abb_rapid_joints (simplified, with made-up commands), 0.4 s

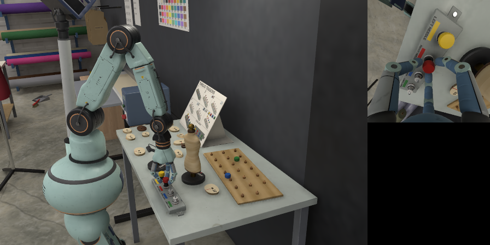R joints 34 23 139 8 15 -40, 265 -182 62, 0 0 -100, 100 -3 0, 31, tips 0 -23 146, 21 12 147, -21 12 147. Torso joints 321. Base. Camera -75 -1384 782, 32 88 -35, 93 -35 -5
MoveAbsJ [33.9,23.2,138.7,8.4,15.1,-40.4], v10, fine, tool0;
g_MoveTo 31.3;
Set_thumb [0.0,-23.1,146.2];
Set_index [20.8,11.9,146.9];
Set_middle [-20.8,11.6,146.8];
Set_torso [321.5];
Set_base [0.0,0.0,0.0];

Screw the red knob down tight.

MoveAbsJ [33.6,23.3,138.5,6.6,15.5,-85.8], v20, fine, tool0;
g_MoveTo 31.0;
Set_thumb [0.0,-23.0,146.2];
Set_index [20.8,12.0,147.0];
Set_middle [-20.8,11.5,146.9];
Set_base [0.1,0.0,0.0];
